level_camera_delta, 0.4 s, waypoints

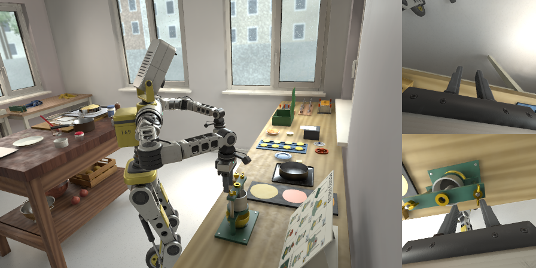R 72 581 958, 0 100 0, -37 0 -93, 45. L 80 680 1628, 0 100 0, 40 0 92, 28. Base. Camera 807, -2 35 94, 100 6 0

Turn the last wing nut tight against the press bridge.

R529500507500472500499 L500500500 B500500500
